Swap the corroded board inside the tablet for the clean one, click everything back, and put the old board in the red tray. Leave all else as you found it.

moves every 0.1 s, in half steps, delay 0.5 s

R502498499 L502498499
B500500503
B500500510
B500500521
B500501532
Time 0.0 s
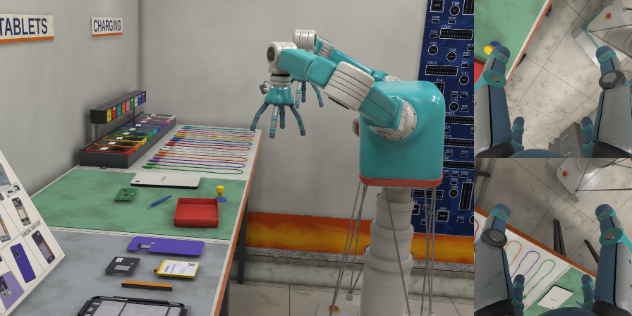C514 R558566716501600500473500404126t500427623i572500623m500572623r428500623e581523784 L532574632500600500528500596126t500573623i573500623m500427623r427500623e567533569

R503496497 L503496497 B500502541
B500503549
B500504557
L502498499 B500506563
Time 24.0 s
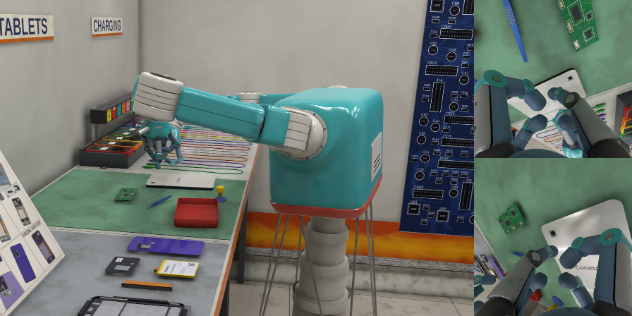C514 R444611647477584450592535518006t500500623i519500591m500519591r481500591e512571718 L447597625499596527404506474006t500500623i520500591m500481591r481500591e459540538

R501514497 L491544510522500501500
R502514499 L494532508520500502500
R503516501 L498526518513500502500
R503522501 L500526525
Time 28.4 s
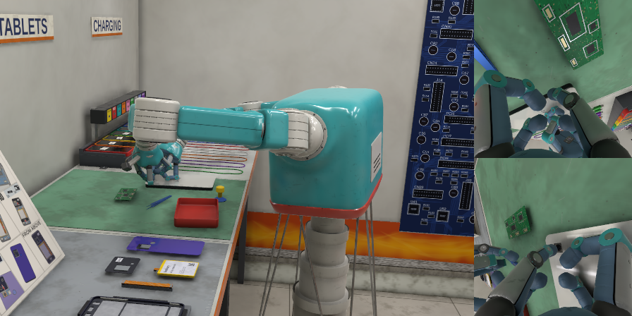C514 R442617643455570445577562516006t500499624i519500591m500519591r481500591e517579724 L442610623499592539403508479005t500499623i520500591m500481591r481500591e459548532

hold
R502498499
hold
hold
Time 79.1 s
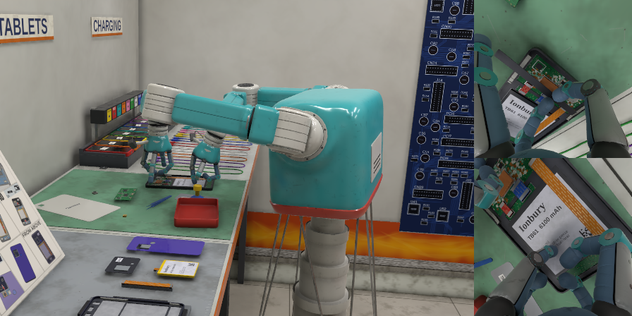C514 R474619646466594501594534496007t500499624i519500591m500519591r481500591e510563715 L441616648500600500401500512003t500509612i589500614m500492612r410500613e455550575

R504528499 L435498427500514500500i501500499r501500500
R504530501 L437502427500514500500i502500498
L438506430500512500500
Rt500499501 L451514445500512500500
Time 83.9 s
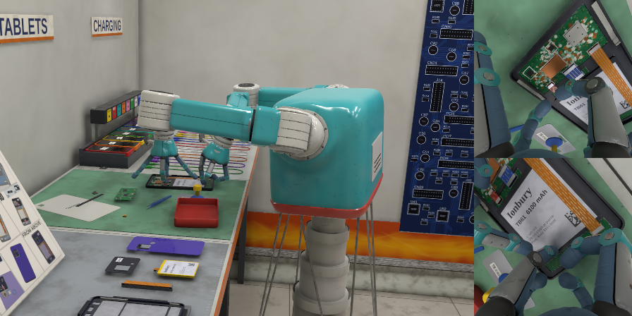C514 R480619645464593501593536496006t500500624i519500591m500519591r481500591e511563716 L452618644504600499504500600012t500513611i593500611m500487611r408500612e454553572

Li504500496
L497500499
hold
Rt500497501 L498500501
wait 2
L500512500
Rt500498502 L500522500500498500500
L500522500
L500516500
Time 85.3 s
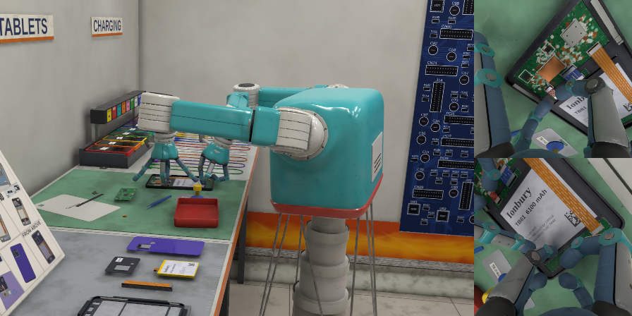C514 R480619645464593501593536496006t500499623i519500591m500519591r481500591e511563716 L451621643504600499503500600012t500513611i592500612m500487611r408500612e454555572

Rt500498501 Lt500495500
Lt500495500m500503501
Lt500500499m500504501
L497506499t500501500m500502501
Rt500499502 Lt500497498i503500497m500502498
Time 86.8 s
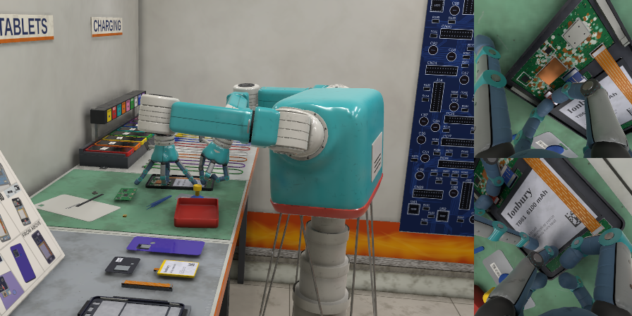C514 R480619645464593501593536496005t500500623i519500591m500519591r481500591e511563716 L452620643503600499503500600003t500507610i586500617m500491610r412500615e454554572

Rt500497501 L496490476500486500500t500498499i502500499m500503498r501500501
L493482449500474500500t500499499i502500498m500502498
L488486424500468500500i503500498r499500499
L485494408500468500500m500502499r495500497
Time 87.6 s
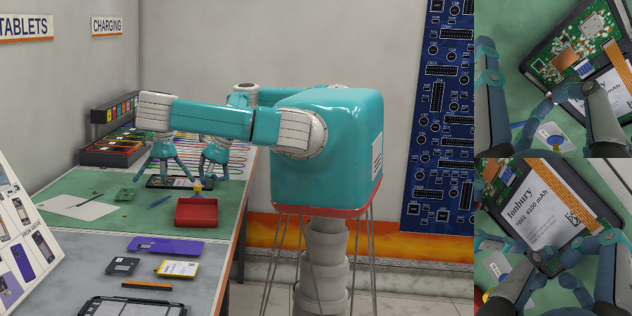C514 R480619645464593501593536496006t500500623i519500591m500519591r481500591e511563716 L450617636503600500490500600003t500507610i587500616m500491610r415500617e454551561

L487500401498468501500i499500500
L485500401498468501500i500500499r495500496
L485502401498468501500i502500498
L486504405500470500500
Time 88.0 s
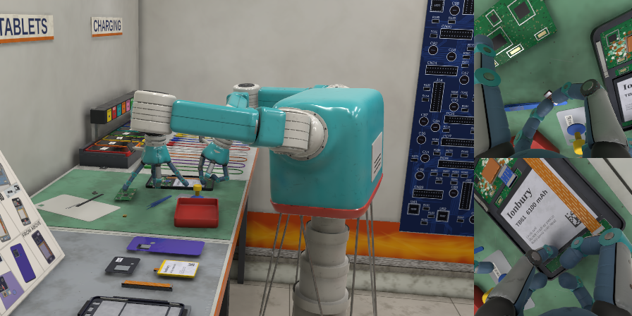C514 R480620645464593501593536496006t500500623i519500591m500519591r481500591e511563716 L447617614502600500466501594003t500507610i589500615m500491610r413500616e456548541

L489512425500470500500
L492520452498470501500
L495520479498482501500
L498518494498494501500
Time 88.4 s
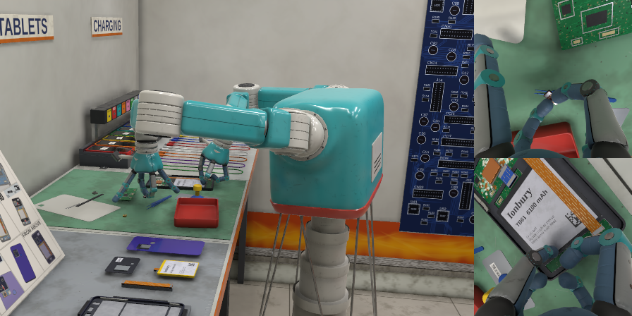C514 R480619645464593501593536496006t500500623i519500591m500519591r481500591e511563716 L443617592501600500444501583003t500507610i587500616m500491610r412500615e464547522

L498512501
L498508501500500500500i504500497
L498506501t500502500m500500499
L500506500t500505500m500497500
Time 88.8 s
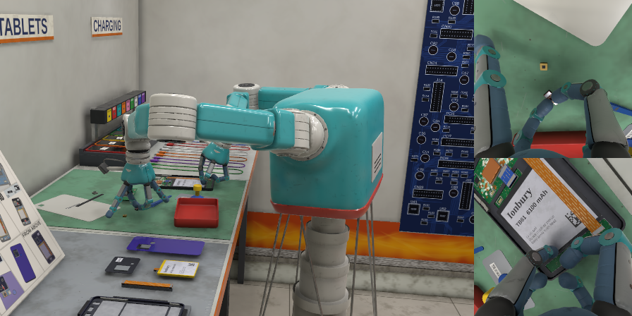C514 R480619645464593501593536496006t500500623i519500591m500519591r481500591e511563716 L441620578501600500427501568003t500507610i588500615m500491610r412500615e469547514

L500504500t500506501i503500497m500496501r493500494
L500502500498500501500t500505501i503500497m500496501
L500502500492500507500i505500495r493500494e495492510
L501500502487500513500r494500495
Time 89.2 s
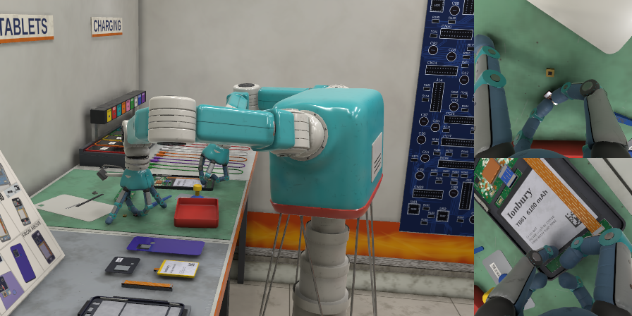C514 R480619645464593501593536496005t500500623i519500591m500519591r481500591e511563716 L441623578501600500426501567003t500507610i589500615m500491610r411500615e469548514

Rt500497503 L501500502491500510500r495500495
hold
L501504502r499500498
Lr500500499
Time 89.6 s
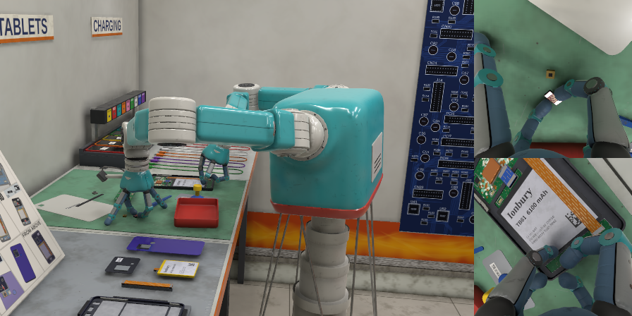C514 R480619645464593501593536496005t500500623i519500591m500519591r481500591e511563716 L441624578500600499426501567012t500513611i591500613m500487611r408500612e469547515

L501502502
Rt500498501 L501490502r500500499
L502478506496502501500t500504500m500496500
L505472532498514501500r496500495
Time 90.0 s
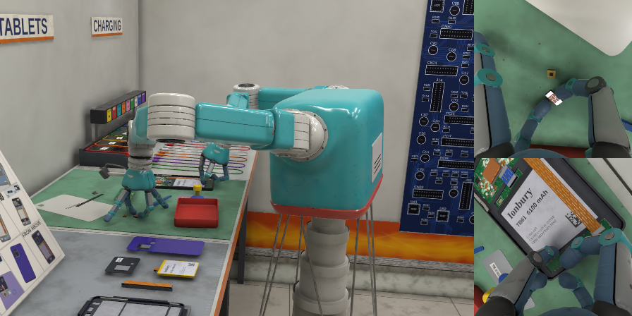C514 R480619645464593501593536496005t500501623i519500591m500519591r481500591e510563716 L441623578495600495426500567014t500513611i592500612m500486611r404500609e468547516

Rt500496502 L507474563499528498500r497500498
R501526504 L509484588501532497500r498500498
Rt500496502 L511494600501532497500r498500498
L511498606501532497500r498500498
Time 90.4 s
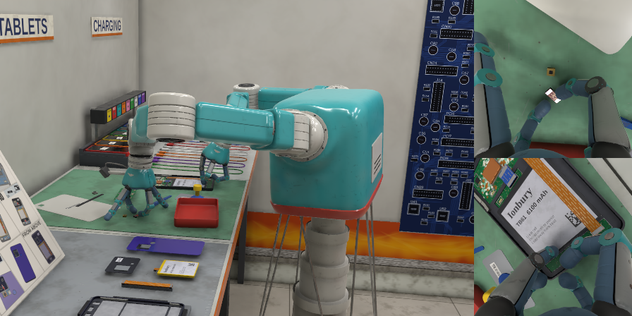C514 R480619645464593501593536496005t500501623i519500591m500519591r481500591e510563716 L441621578495600494426500568015t500514611i592500612m500486611r407500611e468546516

L511498606501532496500
Rt500496502 L513498605501532496500e473506592
L513498605503532497500i502500498e479506592
Rt500495502 L513500605503532497500e486512594
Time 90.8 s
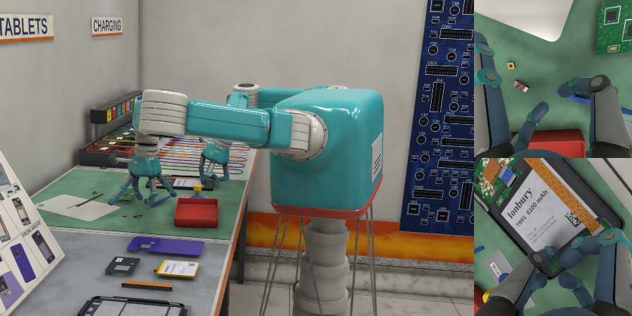C514 R480619645464593501593536496005t500501623i519500591m500519591r481500591e510563716 L444617596495600496443501582021t500517611i592500612m500483611r406500610e461547528

L513500605503532497500e492512594
L513498605503532497500i502500498
L512498602501532497500
Rt500497502 L511502587501532497500
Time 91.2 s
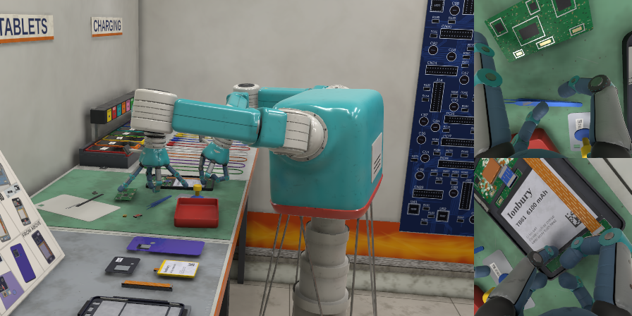C514 R480619645464593501593536496005t500500623i519500591m500519591r481500591e511563716 L447617619497600497465502594022t500518611i592500612m500483611r404500608e455549549

L509504569503530497500
L505502539502518499500
hold
Rt500498502
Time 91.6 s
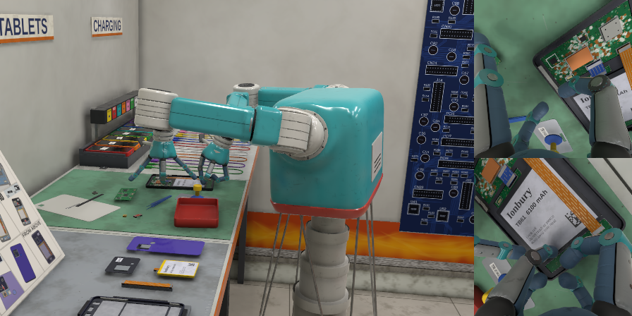C514 R480620645464593501593536496006t500500622i519500591m500519591r481500591e511563715 L450617642499600499490501599022t500518611i590500614m500483611r404500608e454552571

hold
L500502500
Rt500498502 L500512500
L500522500
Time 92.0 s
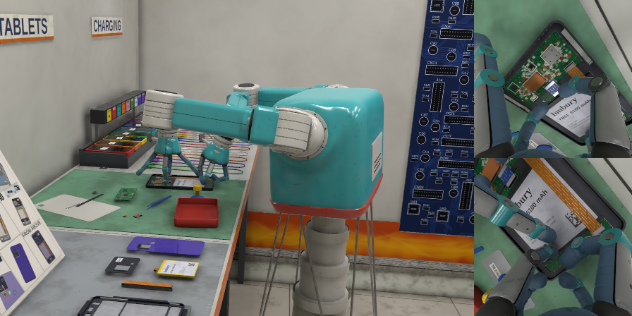C514 R480620645464593501593536496006t500500622i519500591m500519591r481500591e511563715 L452618652500600500504500600022t500518611i590500614m500483611r404500608e456554580

Rt500499502 L498522501
L498516501
L500510500
Rt500497503 L500506500
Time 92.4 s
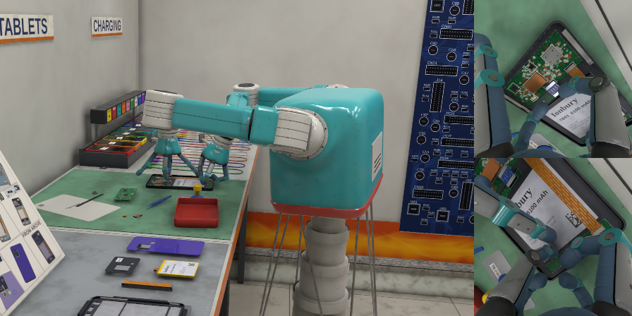C514 R480620645464593501593536496006t500500622i519500591m500519591r481500591e511563716 L452619652500600500504500600022t500518611i590500614m500483611r404500608e456554580

L499504498499502498500
Lt500496500i506500494m500504500
hold
Rt500496502 Lm500504501
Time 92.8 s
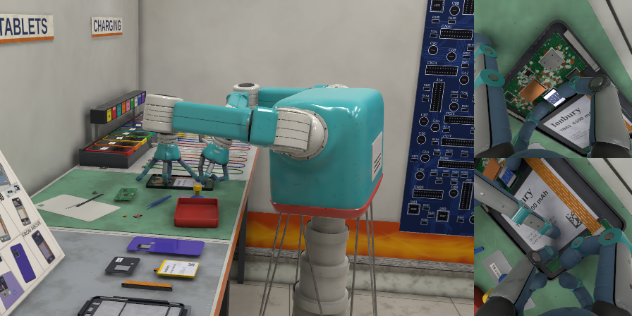C514 R480619645464593501593536496005t500501622i519500591m500519591r481500591e511563716 L452623652500600500504500600021t500517611i590500614m500483611r404500608e456556580

Lt500501501m500504501
Lt500501500m500501500
Rt500496502 Lt500498499i503500497m500503498r502500502
Lt500496498i499500500m500504497r505500504
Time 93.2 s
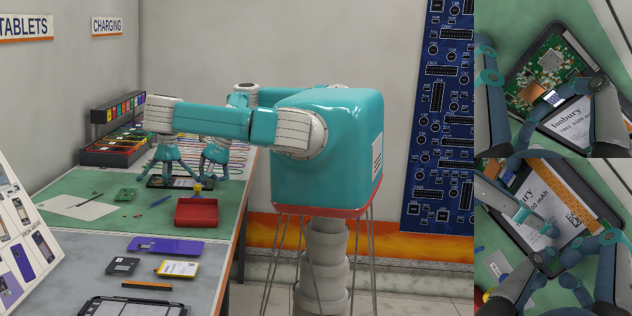C514 R480619645464593501593536496004t500501623i519500591m500519591r481500591e511563716 L452623652501600500505500600017t500515611i591500613m500485610r404500608e456557580

L500498500i498500502
Rt500496503 L500492500i497500502r505500504
L498484501i498500501r505500504
Rt500495503 L498478501t500498499i498500501m500503498r505500504
L500484500i496500502r505500504
Li495500503r506500504
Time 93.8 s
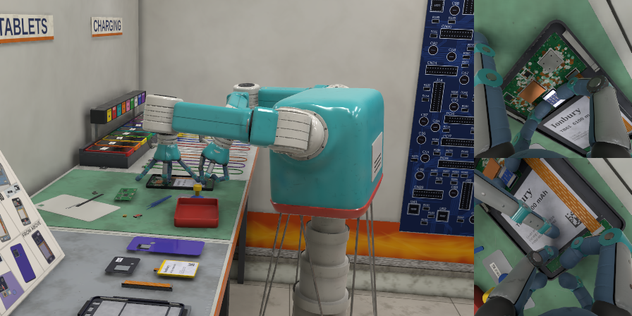C514 R480619645464593501593536496005t500501623i519500591m500519591r481500591e511563716 L452623652501600500505500600015t500515610i590500614m500487610r405500609e456556580

Li494500503r506500504
Li494500503r505500503
L497496497t500498499i496500502m500503499r505500503
L492488477500504500500i499500501m500502499r503500502
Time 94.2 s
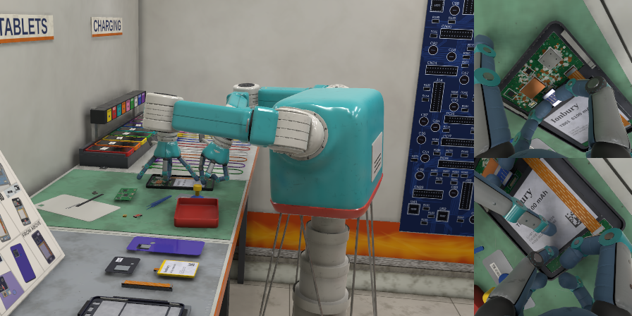C514 R480619645464593501593536496005t500501623i519500591m500519591r481500591e511563716 L452620652501600500504500600012t500513610i587500616m500488610r410500614e456555580

L486482454500508500500t500499500i502500499r501500500
L480486429500510500500i504500498m500502499r498500499
L476494413500510500500i505500497m500501500r496500498
L474498407500510500500i505500497r496500497
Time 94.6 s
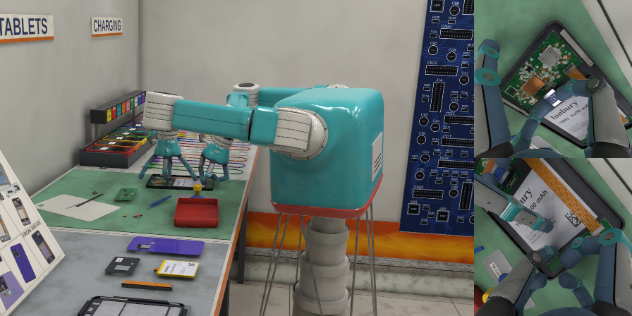C514 R480619645464593501593536496005t500500623i519500591m500519591r481500591e511563716 L452619652501600500504500600012t500513610i581500619m500488610r416500618e456555579

L474498407500510500500r497500498
L474498407499510498500i503500498r497500498
L474500407499508498500i503500498r497500498
L472500408500508500500r498500498
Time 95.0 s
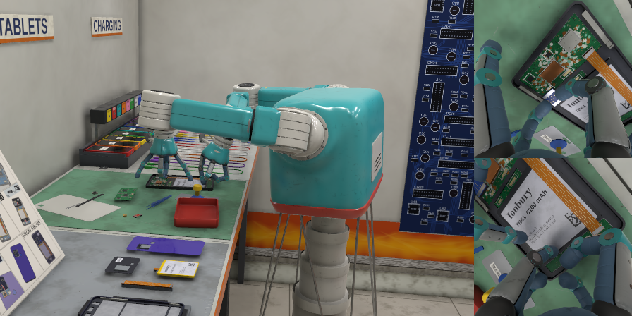C514 R480619645464593501593536496006t500500623i519500591m500519591r481500591e511563716 L448617640500600500510500599012t500513610i582500618m500488610r417500618e454552565

L472500408500510500500
L475502409497510499500i502500499r498500499e525490426
L476506413497510499500e526492434
L481512433500510500500e521500450
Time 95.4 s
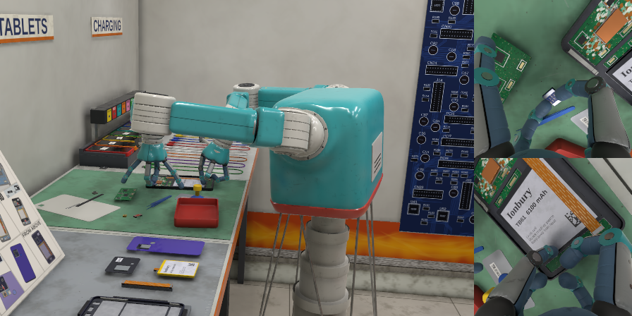C514 R480619645464593501593536496006t500500623i519500591m500519591r481500591e511563716 L443617619501600500518500598011t500513610i586500616m500488611r413500616e455551546

L486520454500510500500r499500499e514506468
L493520479r498500498e506508485
L496518495e500504500
L498512501t500501500r500500499e498506501
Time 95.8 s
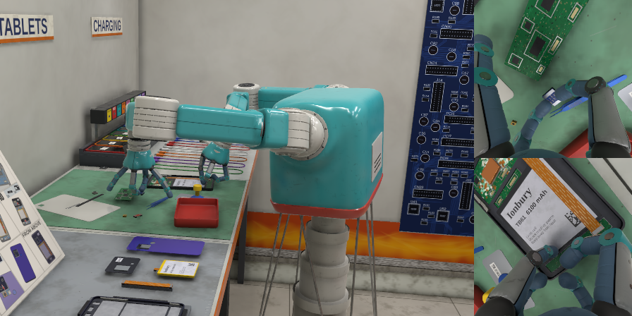C514 R480619645464593501593536496006t500500623i519500591m500519591r481500591e511563716 L437617599501600500525500597011t500513610i589500614m500488611r411500614e460550529

L499506503t500501500r501500501e499504503
L500506500t500499500m500501500r501500501
Rt500496502 L500506500t500501500m500499500
L500504500t500502500m500497500
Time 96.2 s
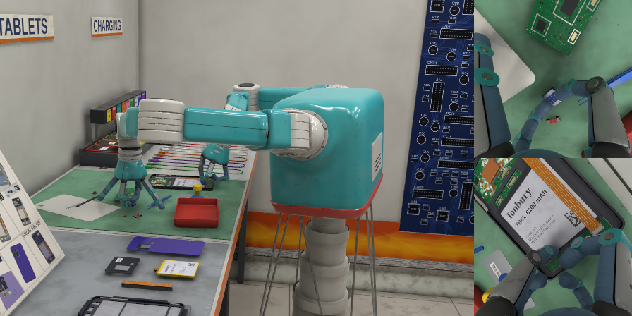C514 R480619645464593501593536496006t500500623i519500591m500519591r481500591e511563716 L434621591501600500530500595011t500513610i590500614m500488611r409500613e462551525

Rt500497502 L500504500500500500500t500504500m500495500
L500502500503500508500
L500502500505500515500
L500502500504500511500
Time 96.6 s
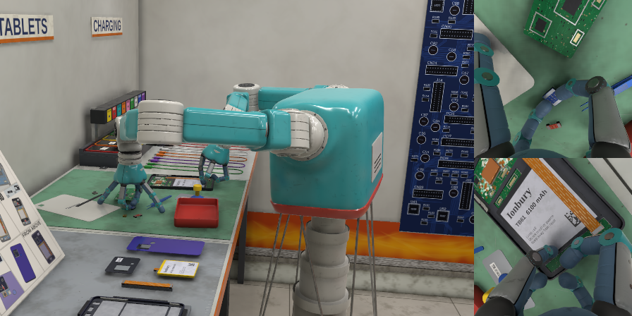C514 R480619645464593501593536496006t500500623i519500591m500519591r481500591e511563716 L434623591500600500530500595012t500513611i590500613m500488611r409500613e462551525

Rt500498502
hold
Lr504500503
L502504499
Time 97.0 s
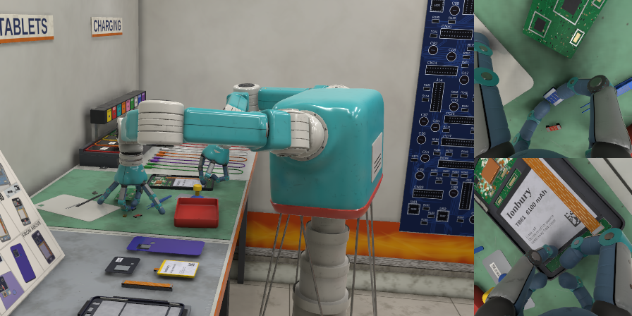C514 R480619645464593501593536496006t500500623i519500591m500519591r481500591e511563716 L434623591496600502530500595019t500517611i590500614m500484611r408500612e463551524

L502492499r505500504
L501480504t500497500i506500495m500503500r498500498
L505474528501496502500t500498500m500502499r496500497
L513474555499492498500t500496498i502500498m500506497r498500499
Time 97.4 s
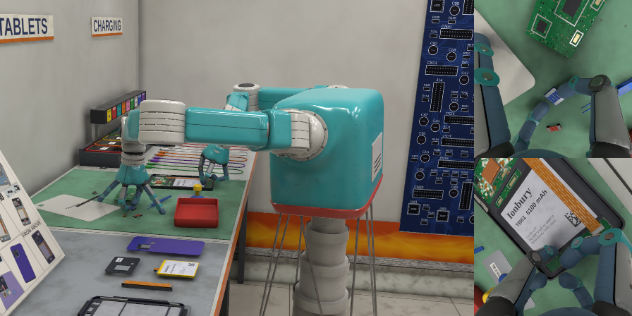C514 R480619645464593501593536496006t500500623i519500591m500519591r481500591e510563716 L434623591494600502530499595020t500517611i590500614m500483611r407500611e463551523

Rt500497502 L520482582499490496500t500495497i496500503m500508495r505500504
L525492597499490496500t500500501i502500498m500500501r498500498
L527498603499490496500t500499500i501500499m500501500r498500498
L528498605500490494500t500502502i504500497m500498503r495500496e477508593
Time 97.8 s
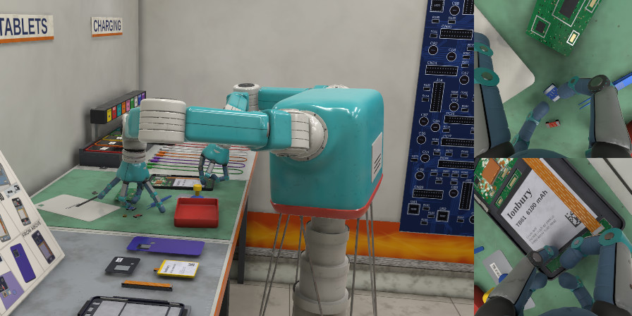C514 R480619645464593501593536496005t500500623i519500591m500519591r481500591e511563716 L435619593494600502529500596017t500515611i593500611m500485611r407500612e462550525

L527498603500490494500i503500498m500498502r497500497e484506594
L527500603501490496500e491504596
L527500603501490496500t500500501
L527500603500490494500r497500498
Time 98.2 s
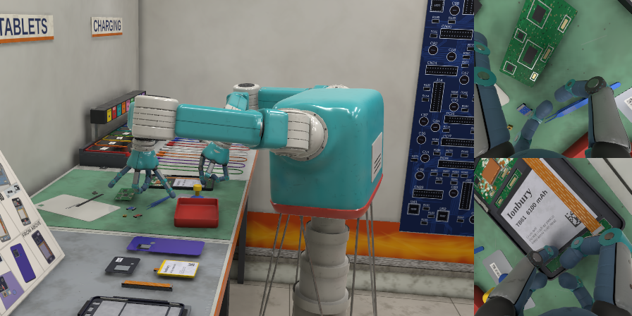C514 R480619645464593501593536496005t500500623i519500591m500519591r481500591e510563716 L441617613496600501522500598011t500513610i594500611m500488609r407500611e456551542

L527498603498490494500r497500497
L526498599499492496500
Rt500496502 L522502581501492496500r499500499
L516504558501490496500
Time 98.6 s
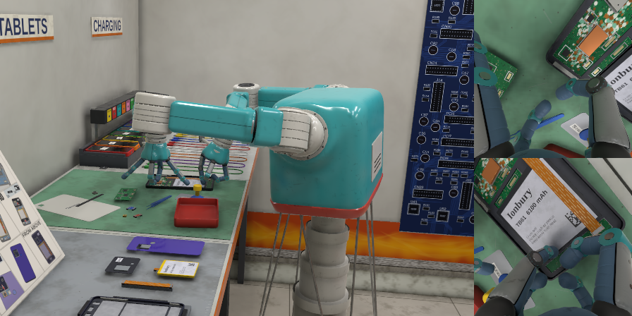C514 R480619645464593501593536496005t500500623i519500591m500519591r481500591e511563715 L447617636501600500514500599014t500514611i596500609m500487611r406500611e454552563

L509502531
L501500510
hold
Rt500497502
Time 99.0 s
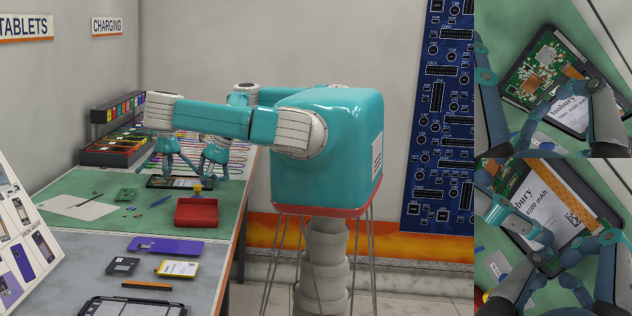C514 R480619645464593501593536496006t500500623i519500591m500519591r481500591e511563715 L454618656505600499507500600014t500514611i596500609m500487611r404500608e457555584

L500502500
L498510501
L496520501
Rt500498502 L496522501500498500500
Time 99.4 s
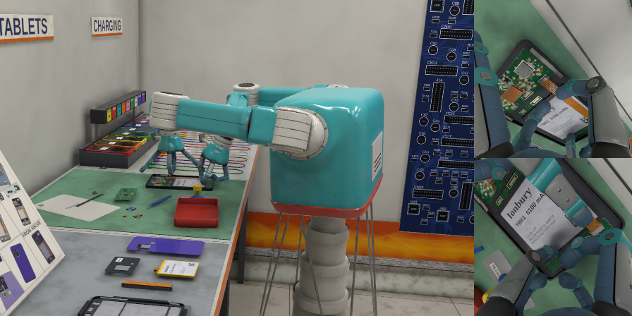C514 R480620645464593501593536496006t500500623i519500591m500519591r481500591e511563715 L455618660506600499504500600014t500514611i596500609m500487611r404500608e459556588

L498516501
L498510501
L497508499
hold
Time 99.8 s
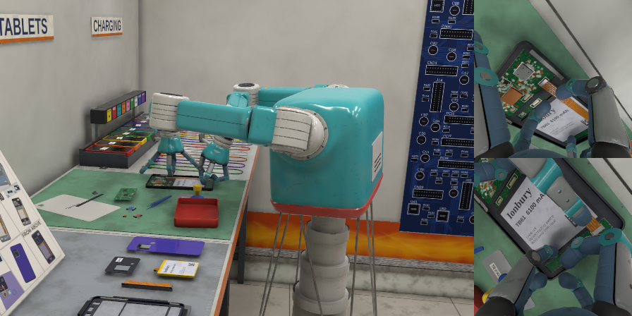C514 R480620645464593501593536496006t500500623i519500591m500519591r481500591e511563716 L454620661506600500504500600014t500514611i596500609m500487611r404500608e459557589

L499506498t500502502
Lt500498502m500504500
Lt500497502m500505500
hold
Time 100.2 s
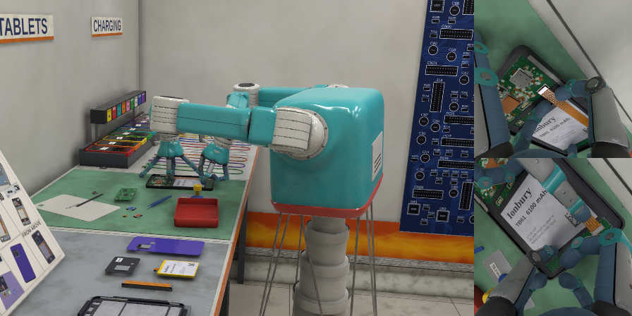C514 R480619645464593501593536496006t500500623i519500591m500519591r481500591e511563716 L454622661505600500504500600012t500512610i596500609m500487611r404500608e459558589

Rt500498502 Lt500501501m500501500
Lt500499499i499500500m500504497r502500502
Lt500498498i497500503m500506496r505500504
Li495500504
L497500499i495500504r505500504
L497492499i495500504r505500504
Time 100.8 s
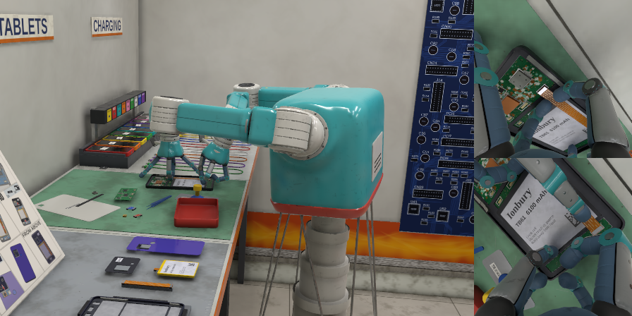C514 R480619645464593501593536496006t500500623i519500591m500519591r481500591e511563716 L454622661505600500503500600008t500510611i596500609m500488612r404500608e459558589

L499480498i495500504m500504498r505500504
L500470500t500497498r506500504
L500476500m500503498
Lt500497499i499500500m500503499r503500502
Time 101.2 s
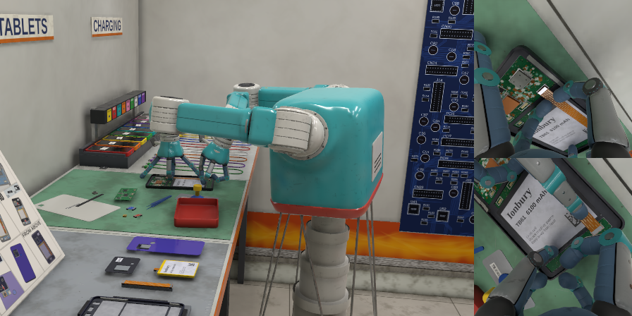C514 R480619645464593501593536496005t500500623i519500591m500519591r481500591e511563716 L454622661505600500503500600007t500510610i592500612m500490610r408500612e459558589

Li501500499r503500501
hold
R503524503t500497501 L496498501t500498498m500503498r502500501
R503516503 L475488500
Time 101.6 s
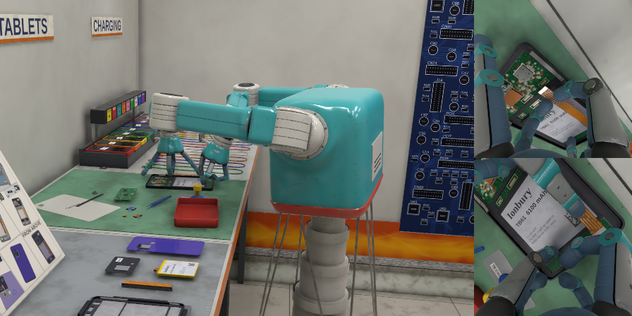C514 R480619645464593501593536496005t500500623i519500591m500519591r481500591e511563716 L454618661505600500503500600007t500510611i588500616m500490611r414500616e459556589

R501506504t500497501 L453478493500498500500i504500497r499500500
R501494502 L443480465500496500500
R496486501 L443490433501496502500i505500496m500502499r499500499
R472486497t500501500 L456496409501496502500r499500499
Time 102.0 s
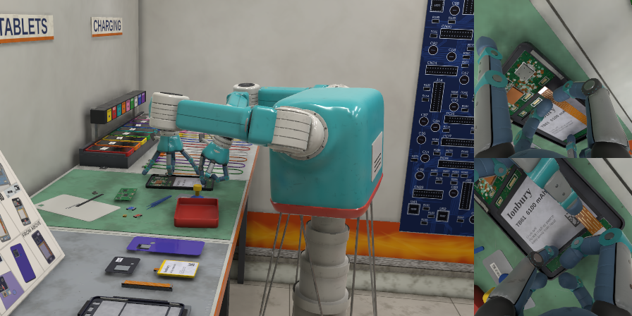C514 R480619645464593501593536496006t500500623i519500591m500519591r481500591e511563716 L454618661506600500503500600006t500509611i586500617m500490612r415500617e459556589

R451494498t500502499 L472498400499496503500r498500499
R463508498 L477498398i504500497r498500499
R489518498 L482498398498498501500t500499499i505500496r498500499
R500522500 L486498397501496502500m500501499r499500499
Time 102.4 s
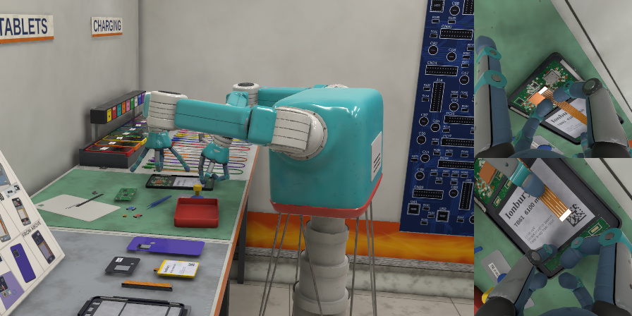C514 R480618645466594501594534496008t500498624i519500591m500519591r481500591e511562715 L442615654505600500501500600006t500510611i587500616m500490611r414500617e457555583

R504526501 L486498397501496502500
R504528501 L483500396498496501500r499500499
Rt500499501 L484500398
Rt500500501 L486498397500496500500
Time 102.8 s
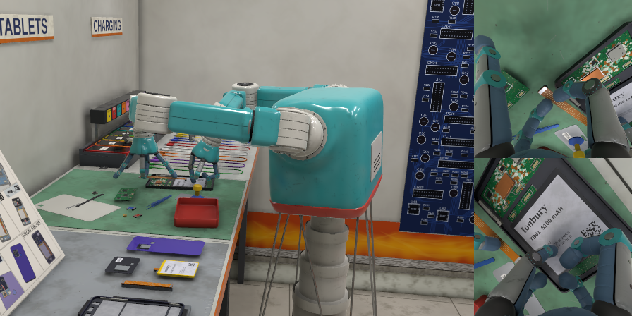C514 R473619645466594501594534496006t500500623i519500591m500519591r481500591e510563714 L436615631504600500499500600006t500510611i588500615m500490612r412500615e453553561

Re499514498 L486498397e529486418
L486498397498498501500
Rt500499502 L486498397498496501500
L486504397499496503500
